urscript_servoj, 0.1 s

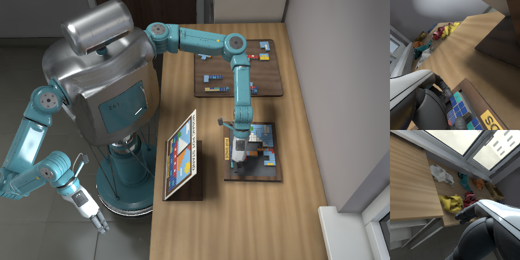R joints 48 56 -13 125 56 -102 36, 474 -329 230, 0 0 -100, 100 0 0, 96, tips 15 -12 123, 21 106 124, 4 106 125. L joints 88 51 -102 91 85 -34 -3, 559 226 35, 0 0 -100, -73 68 0, 25, tips 16 -19 107, 16 -74 107, 6 -45 63. Torso joints 288. Base. Camera 1015 -354 1299, -45 36 -82, 65 76 -2
servoj([0.8317, 0.9729, -0.2253, 2.1730, 0.9825, -1.7744, 0.6227]) # right
rq_move(0) # right
set_thumb([0.015, -0.012, 0.123]) # right
set_index([0.021, 0.106, 0.124]) # right
set_middle([0.004, 0.106, 0.125]) # right
servoj([1.5393, 0.8958, -1.7752, 1.5815, 1.4885, -0.5889, -0.0560]) # left
rq_move(188) # left
set_thumb([0.016, -0.019, 0.107]) # left
set_index([0.016, -0.074, 0.107]) # left
set_middle([0.006, -0.045, 0.063]) # left
set_torso([0.288])
set_base([0.000, 0.000, 0.0000])

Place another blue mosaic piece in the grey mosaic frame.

servoj([1.5321, 0.8932, -1.7726, 1.5691, 1.5022, -0.5906, -0.0651]) # left
rq_move(229) # left
set_thumb([0.017, -0.029, 0.105]) # left
set_index([0.018, -0.065, 0.105]) # left
